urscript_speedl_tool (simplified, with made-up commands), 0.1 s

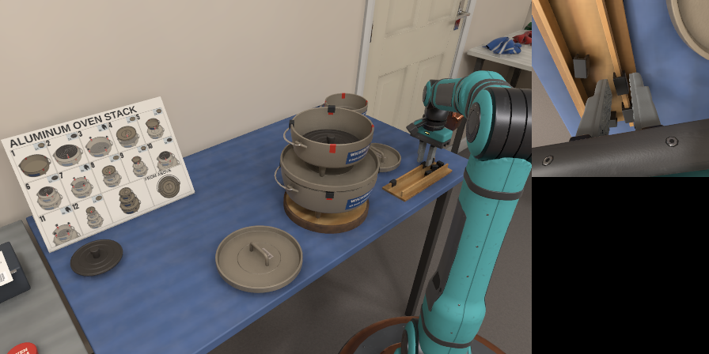R 502 721 1137, 0 100 0, -63 0 78, 20. Camera 762, -1 57 82, 100 1 0

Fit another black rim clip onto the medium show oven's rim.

speedl(in_tool([0.001, -0.001, 0.008, 0.00, 0.00, 0.00]), a=5)
rq_move(208)
